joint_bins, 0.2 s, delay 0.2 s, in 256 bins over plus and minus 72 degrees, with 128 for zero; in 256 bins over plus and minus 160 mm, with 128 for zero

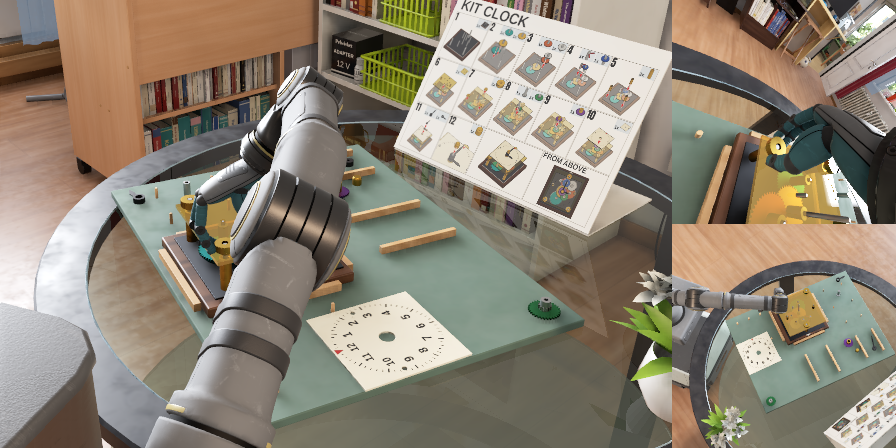R joints 5 52 35 49 10 86 -94, 531 193 99, 0 0 -100, -37 93 0, 20, tips 12 21 105, 20 55 106, 5 53 106. Torso joints 229. Base. Camera -297 -236 649, 83 28 -49, 34 -94 3

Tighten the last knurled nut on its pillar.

124 110 120 152 132 97 162 11 128 131 126 128 127 128 127 127 128 128 128 128 128
